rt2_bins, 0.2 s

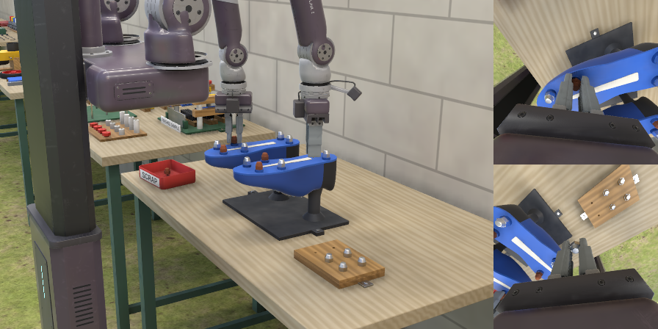R 378 -199 234, 0 0 -100, -42 -91 0, 16. L 349 128 190, 0 0 -100, 84 -55 0, 16. Base. Camera -439 -1363 641, 46 84 -30, 87 -49 -1

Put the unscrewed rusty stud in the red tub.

0 128 128 128 128 128 128 223 127 128 129 128 128 218 255 128 128 128
